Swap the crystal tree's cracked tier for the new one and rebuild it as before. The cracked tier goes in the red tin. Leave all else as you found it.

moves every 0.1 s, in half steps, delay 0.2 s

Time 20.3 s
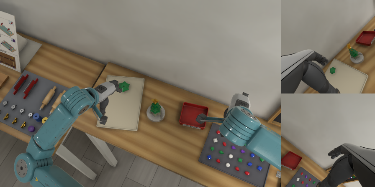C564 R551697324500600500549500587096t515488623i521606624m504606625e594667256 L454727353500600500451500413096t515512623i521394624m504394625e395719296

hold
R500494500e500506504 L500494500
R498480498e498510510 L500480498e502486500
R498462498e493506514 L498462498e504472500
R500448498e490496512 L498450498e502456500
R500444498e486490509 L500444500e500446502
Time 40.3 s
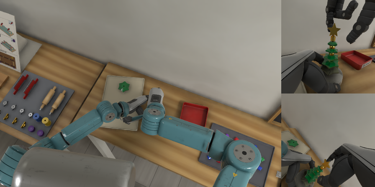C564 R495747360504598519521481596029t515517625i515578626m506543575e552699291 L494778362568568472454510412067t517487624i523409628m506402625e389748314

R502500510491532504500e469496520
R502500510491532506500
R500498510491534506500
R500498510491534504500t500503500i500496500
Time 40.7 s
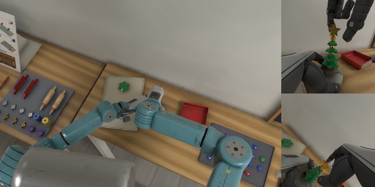C564 R495747361504599513540487591028t515517625i515577626m506543575e547699295 L493778362568568472454510411067t517487624i523409628m506402625e389748314

R500498510491532504500t500505500i500494500
R502498510491530506500t500505500
R501500508492526503500t500508499i500492499m500500499
R501500508494520503500t500501500i500499500m500501500e478486512
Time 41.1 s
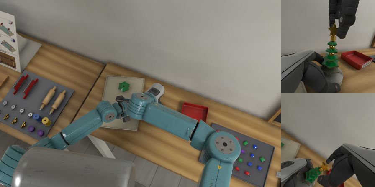C564 R495746363502600505561494579025t515519625i515574626m506543575e539699298 L493778362568568472454509411067t517487624i523409628m506402625e389748314

R501500506496514503500e488478510
R501500506498510500500t500498500
R501502504498504500500
hold
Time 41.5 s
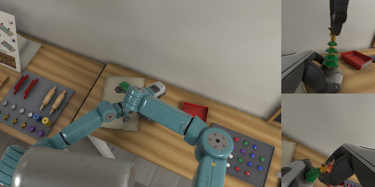C564 R495746363500600501572499569019t515523624i515571626m506544574e535697300 L493778362568568472454509411067t517487624i523409628m507402625e389748314

hold
hold
R501502504500498500500t500502500i500496499
Rt500504500i500493499
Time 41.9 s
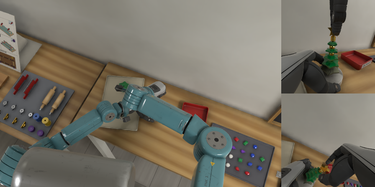C564 R495746364500600500574500568021t515522624i515572626m506544574e534697301 L493778362568568472454509411067t517487624i523409628m507402625e389748314

R501502506500496500500t500504500
R501502506500496500500t500504500
Rt500503500i500497500
Rt500503500i500497500
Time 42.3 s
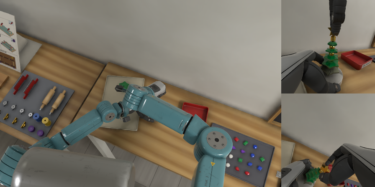C564 R495746364500600500572500569014t515526624i516566625m506544574e535697301 L493778362568568472454509411067t517487624i523409628m507402625e389748314

Rt500503500
Rt500504500i500497500
Rt500504500i500497500
Rt500504500i500497500
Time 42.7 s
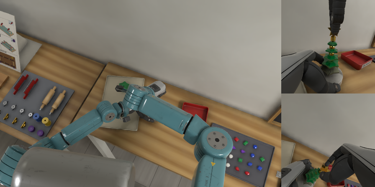C564 R495746364500600500572500570009t516529624i516563625m506544574e535697301 L493778362568568472454509411067t517487624i523409628m507402625e389748314

Rt499504500i500497500
Rt499504500i500497500
Rt499504500i500496500
R500500502500498500500t500504500i500496500 Lt496470494i494509500
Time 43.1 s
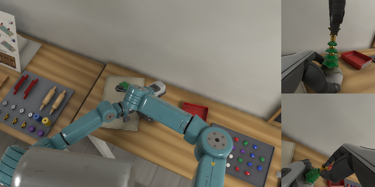C564 R495746364500600500572500570003t515534624i516559625m506544574e535697301 L493778362568568472454509411067t517487624i523409628m507402625e389748314

R500500502500496500500t500504500i500496500
R500502502500492500500t500499500i500496500
R501502504500486500500t500503499i500497499m500499499
R501502504498480500500t501507497i501494497m500499497e518490497
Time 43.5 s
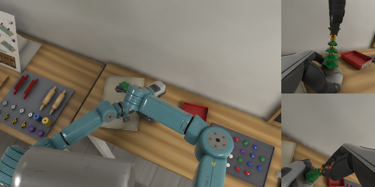C564 R495746364500600500570500571000t515537625i516556626m506544574e535697301 L494778362568568472454510412067t517487624i523409628m506402625e389748314

R500502502498474500500t501511496i501491496
R500502502500468500500m500500497
R500500502500464500500m500500497
R500500502500464500500m500500497
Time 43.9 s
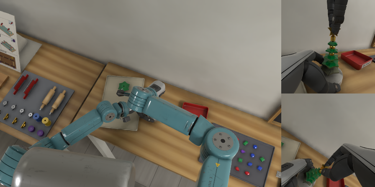C564 R495746364500600500558500581000t515538624i516555625m506543572e539696300 L494778362568568472454510412067t517487624i523409628m506402625e389748314

R501500504500464500500m500500497
R501500504500464500500m500500497
R500500502500464500500
R500500502500464502500m500500497
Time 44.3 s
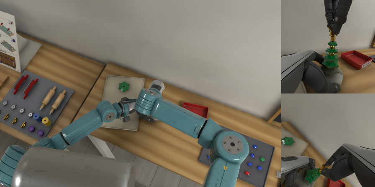C564 R495746364500600500535500594000t516538624i516555625m506544569e545695297 L493778362568568472454510412067t517487624i523409628m506402625e389748314

R501500504500464502500e526490487
R500500502500464500500i502491497m500500497
R500500502500464500500
R501500504500462500500
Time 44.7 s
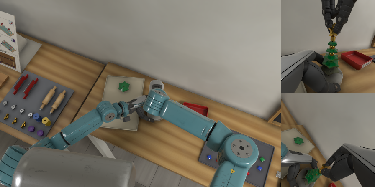C564 R495746364500600500510500600000t516538624i516555625m506544566e550694294 L494778362568568472454510412067t517487624i523409628m506402625e389748314

R501500504500464500500m500501498
R500502502498464500500
R500502502498464500500
R500502502500466500500
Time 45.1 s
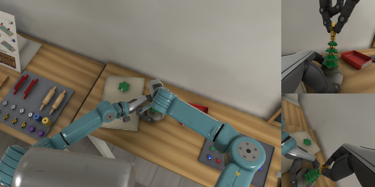C564 R495746364500600501483499599000t515538624i517555625m506544563e554693292 L493778362568568472454510412067t517487624i523409628m506402625e389748314

R500502502500472500500
R500502502500478500500
R503502504498484500500
R501500504498490502500
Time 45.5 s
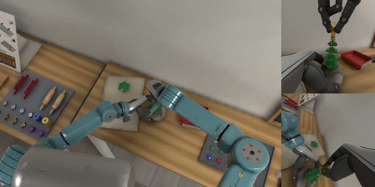C564 R495746364500600500461500592000t515538623i517555625m506545563e556693291 L493778362568568472454510412067t517487624i523409628m506402625e389748314

R500498502
R500496502500500500500
R500492502e500488502
R500490502
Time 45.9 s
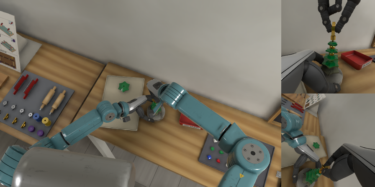C564 R495745364500600500456500590000t515538623i517555625m506545563e556692290 L493778362568568472454510412067t517487624i523409628m506402625e389748314

R500492502
R500494502t502508498
hold
hold
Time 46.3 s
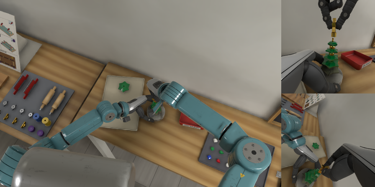C564 R495743364500600500456500590000t515538623i517555625m506545563e556691290 L493778362568568472454510412067t517487624i523409628m506402625e389748314

hold
R502492502 L500512500
R502484502 L502504498t497477497i497507501m501515500
R508480501 L504502497t499492499i499502500m501505500
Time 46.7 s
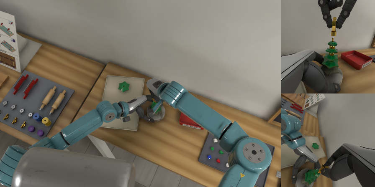C564 R495743364500600500456500590000t515538624i517555625m506545563e556690290 L493778362568568472454510412067t517487624i523409628m506402625e389748314

R513484495500502502500 L504500497t501501500i501500500m501500500
R517490493505504507500 Lt502501500i500499500m501499500
R523498492508508513500 Lt501502500i500498500m501499500
R534504486511510516500 L502500500t501502500i500497500m501498500
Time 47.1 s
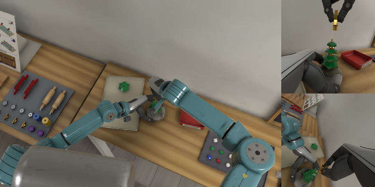C564 R497739364499600501457499590000t515538624i517555625m506545563e558689290 L494778362567569472455508411070t516489624i523408628m506400625e390748314

R545508479514514520500 Lt500506500i499494499m500495500
R556510473517516523500 Lt499515500i499490498m499494500
R560512471517516525500 Lt499517500i498489497m498496500
R556512473517516525500e544532419 L494494501
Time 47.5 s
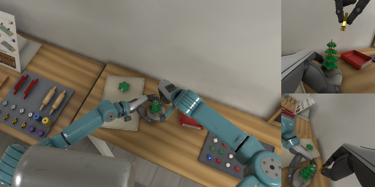C564 R504740361487599510466486593000t515538624i517555625m506545563e566693281 L494778362566569472454508411078t517493625i523404627m507396626e390748314

R549514479517516523500e531530427 L487488505t499505500i499496499
R539514483513512518500t503509497 L476476511t499501500m499500500
R532514484508508513500 L466466516m499502500
R537520481505506507500 L463460519m499503500
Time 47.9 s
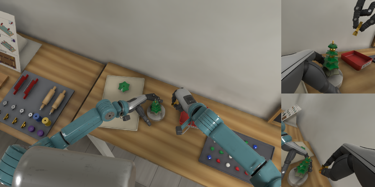C564 R515742356472593524480470593000t515538624i517555625m506545563e575700264 L492776362566569472454508411096t516508624i521394624m505394625e389748314

R545526478 L463460519m500504500
R551534476 L471466518501500506500i500499500m500504500
R547538477 L479472516504500511500i500501500
R536532483 L481472520506500519500i500502501m500501500
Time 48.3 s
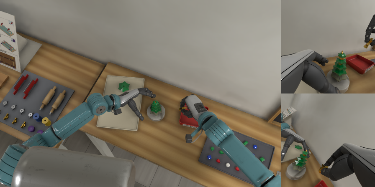C564 R523747352469591529485465593000t516538624i517555625m506545563e578703255 L485768366566570472454508411096t515508624i521396625m504397625e382745317

R523520490 L480470522504498524500i500503501
R511510494 L478470524504498524500
L482474522504500522500
L488480514505500515500
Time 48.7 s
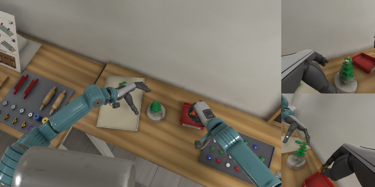C564 R530752349469591529485466593000t516538624i517555625m506545563e580702250 L480762370556579475454504411094t515508624i521398625m504399625e381742322

L494488509502500510500
L496496503501500504500
hold
hold
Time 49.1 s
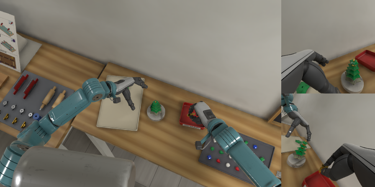C564 R530752349469591528485466593000t516538624i517555625m506545563e580702249 L477759373548585477454502411094t515508624i521399626m504399625e382739327

hold
hold
hold
R498500498
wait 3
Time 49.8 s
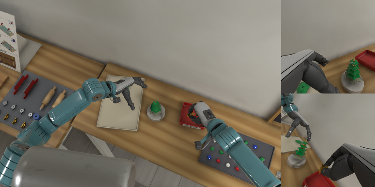C564 R529752349469591528485466593000t516538624i517555625m506545563e580702249 L477759373548585477454502411094t515508624i521399626m504399625e382739327

Lm500501500
Lt500501499i498498499m500514499
Lt500503499i496497499m500543484
Lt500504499i495496498m502554461
Lt500504499m502540454
Li498498499m502517464
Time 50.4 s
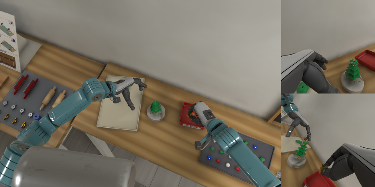C564 R529752349469591528485466593000t516538624i517555625m506545563e580702249 L477759373548585477454502411082t515509624i518397625m504428618e382739327

hold
hold
hold
Lt500497501i500503501
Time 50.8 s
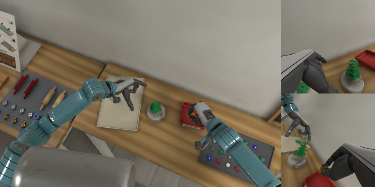C564 R529752349469591528485466593000t516538624i517555625m506545563e580702249 L477759373548585477454502411072t515512623i516394624m506456575e382739327

L504498499501500504500t500489502i499512502
L508496497503498508500t500485501i499517498
L517492491506498511500t500487499i500515496
L524488487509498517500t500490495i500511489
L532484484513498524500t500491489i501511485
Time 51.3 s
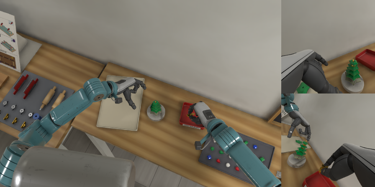C564 R529752349469591528485466593000t516538624i517555625m506545563e580702249 L478758373545587479455501411052t515500625i515409624m506456574e383739328

L535482481514496530500t500489484i501511488
L533482482513496528500t500491486i501510493
L528486485510496523500t501489492i501509498
L519490490507498515500t501489497i501506499
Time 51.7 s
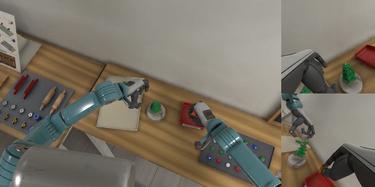C564 R529752349469591528485466593000t516538624i517555625m506545563e580702249 L484755370529595487456501410032t516487612i516424609m506456574e393739332

L511494494506498509500t500498499
L506498497t500495498i501507497m500500498
Lt500500499i500501500m501500500
Lt501498500m500500501
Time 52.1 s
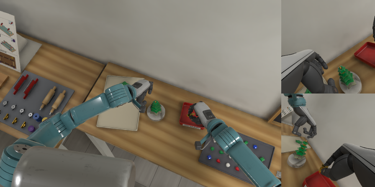C564 R529752349469591528485466593000t516538624i517555625m506545563e580702249 L487754368520598493458502409020t516478607i517431607m506456574e402737334

Li500499501m500500501
Lt501494499i501506498m500500498
L504500497t500499500i500501500m500500499
L509500494500502500500t500499500i500498500m500500501
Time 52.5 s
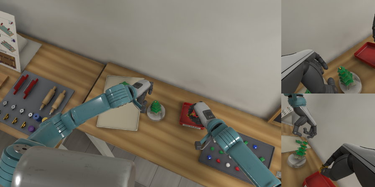C564 R529752349469591528485466593000t516538624i517555625m506545563e580702249 L488754368520598493458502409017t517476606i517432607m506456574e402738334

L519502490m500500501
Rt501508497i501490496 L530504486500504500500i500497501
L534506484
L526512487500502500500
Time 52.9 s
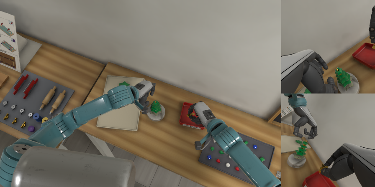C564 R529752349469591528485466593000t516538624i517555625m506545563e580702249 L490754367520598493457502410015t517474606i518432607m506456574e404738334

L515516491
L506516497
L502512498t500495500i500505500
L502508498
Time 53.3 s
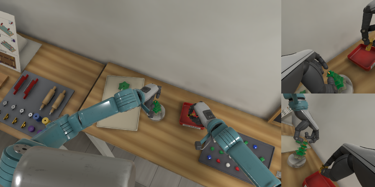C564 R529752349469591528485466593000t516537624i517554625m506545563e580702249 L495756364519598492456502410015t517474606i518431608m506456574e408738333

L500504500i500505500
Li501505500
Li501505500
Lt500503500i500501500
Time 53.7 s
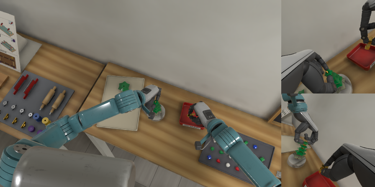C564 R529752348469591528485466593000t516537624i517554625m506545563e580702249 L495758364520598492456502410009t517470606i518436608m506457574e408739332

Lt500500499i500501498m500500499
Lt500497498i500503497m500500497
Lt501496498i501505497
Lm500500497
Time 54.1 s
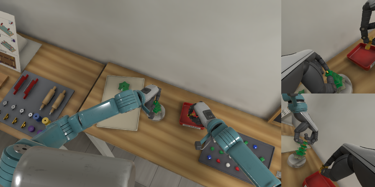C564 R529752349469591528485466593000t516537624i517554625m506545563e580702249 L495758364520598492456502410009t517471606i518438607m506456574e408739332

L500490500t501496499i501506499m500500497
L500480500m500500497
L500460500t500496498m500500497
L496448501m500500497
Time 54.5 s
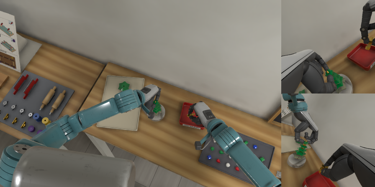C564 R529752349469591528485466593000t516537624i517554625m506545563e580702249 L495756364520598492456502410006t518469606i518439607m507456570e408739332

L485450509
L468466516m500500497
L448486526
L435508532
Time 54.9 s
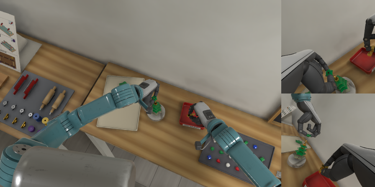C564 R529752348469591528485466593000t516537624i517554625m506545563e580702249 L493747365520598493456502410006t518469607i518439608m507456566e409736335

L435536532500502500500t499496497m500499498
L442560529500504500500
L449582524
L455594521500504500500t499497498i501505498
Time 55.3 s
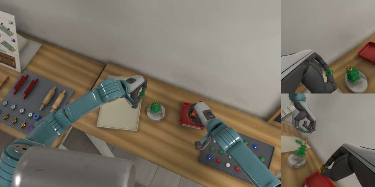C564 R529752349469591528485466593000t516537624i517554625m506545563e580702249 L480751371520598492455502411006t518469607i518439608m507456564e398736335

L462598517t499499498i500503499
L474594513500502500500m500500502
L487578506
L496560501t499499499m500500503
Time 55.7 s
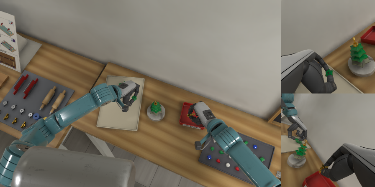C564 R529752349469591528485466593000t516537624i517554625m506545563e580702249 L472770375519598492453502412007t518469607i518439608m507455563e386739329

L500540498
L500524500i500502499
Lt500500499i500501500m500500499
Lt500501500i500499500
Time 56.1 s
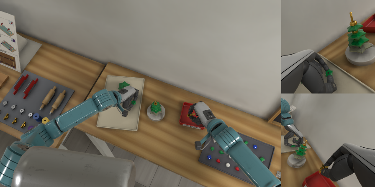C564 R529752349469591528485466593000t516537624i517554625m506545563e580702249 L471781376519598491453502412007t517469607i518439608m507455566e385741325

Li500499500
Lt500502500i500498500
Lt500503500i500497500
Lt500504500i499496500
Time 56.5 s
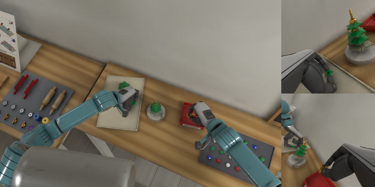C564 R529752349469591528485466593000t516537624i517554625m506545563e580702249 L471782376519598492453502412009t517470607i518438608m507455565e385741325

Lt500502500i499496500m500501503
L500498500m500501505
L500492500m500501507
L500482500m500500506
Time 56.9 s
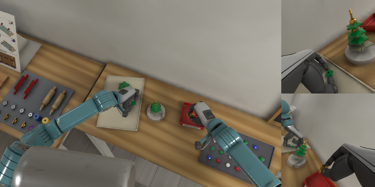C564 R529752349469591528485466593000t516537624i517554625m506545563e580702249 L471782376519598492453502412014t517474606i517433608m507456566e385741325

L504466499e497490517
L509450496t500497500i500502500m500500503e504490522
L524440489i500503499m500500501
L539438483t500498500i500502500
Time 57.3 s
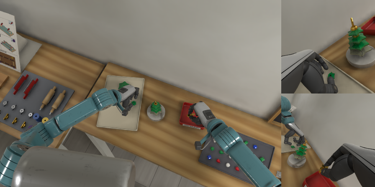C564 R529753348469591528485466593000t516537624i517554625m506545563e580702249 L471777376519598492453502412014t517474606i517433608m507456573e384740326

L553436476t500499499i500502499
L556440475t500497499i500504499m500500498
L549448479t500500501i500500499m500500501
L538460483t500501500i500499500m500500501
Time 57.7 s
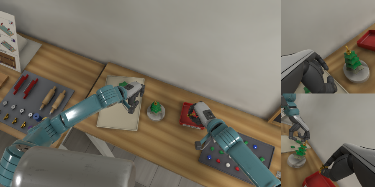C564 R529752349469591528485466593000t516537624i517554625m506545563e580702249 L480764372519598492453502412010t517471606i518435608m507457574e391740330

L524472489t500501501
L515484493t500501500
L508494497
hold
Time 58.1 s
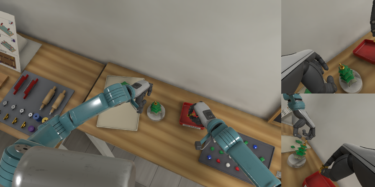C564 R529752349469591528485466593000t516537624i517554625m506545563e580702249 L487756369519598492453502412010t517471606i518435607m507457574e400739333

L500500500
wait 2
L504500497
L509500494
L521502490
L532504484
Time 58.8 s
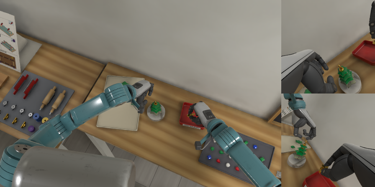C564 R529752349469591528485466593000t516537624i517554625m506545563e580702249 L488756368519598492453502412010t517471606i518435607m507457574e402739333

L533506482
L526510485
L515514491
L506516497
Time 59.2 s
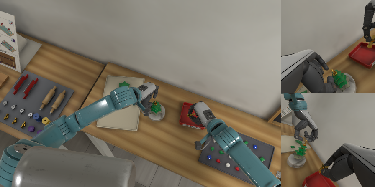C564 R529752349469591528485466593000t516537624i517554625m506545563e580702249 L493757365519598492453502412010t517471606i518435607m507457574e407740332

L502514500t500495500i500504500
hold
Li500505500
L500502500i500505500
